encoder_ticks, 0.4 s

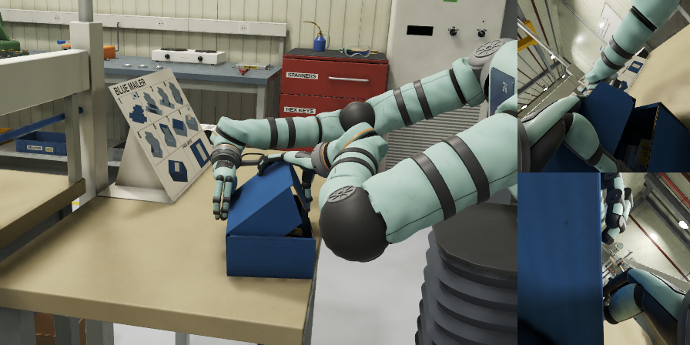R joints 66 19 -36 43 133 -86 -58, 580 0 861, -5 42 -91, -10 90 42, 6, tips 12 30 105, 18 48 105, 3 49 105. L joints 61 33 -68 120 28 -88 98, 471 -40 911, 39 -19 -90, -81 39 -44, 81, tips 16 20 98, 18 -104 95, 4 -96 102. Torso joints 230. Base. Camera 317 976 1255, 19 -94 -29, -98 -21 4
2801,2265,1637,2536,3561,1069,1383,6,12,30,105,18,48,105,3,49,105,2746,2423,1272,3418,2371,1044,3169,81,16,20,98,18,-104,95,4,-96,102,230,0,0,2048

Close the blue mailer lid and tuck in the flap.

2799,2266,1637,2542,3559,1072,1383,6,14,30,104,18,49,105,3,48,105,2799,2406,1297,3360,2592,1001,3125,80,12,15,100,18,-102,96,4,-93,102,230,0,0,2048
